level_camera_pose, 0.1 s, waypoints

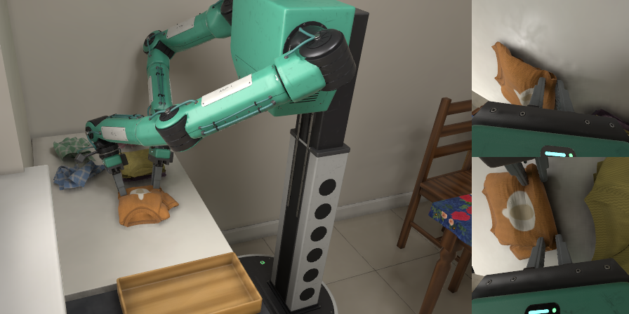R -211 825 1265, -7 91 -41, -36 37 86, 20. L -310 826 1215, 33 90 -28, -35 39 85, 20. Base. Camera 1633, 3 49 87, 100 -7 0
R447706566493591459464537586020 L422706554533590472465539585020 B500500500

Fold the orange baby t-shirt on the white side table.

R447706566493590458463537585020 L422706554532590472464539585020 B500499500
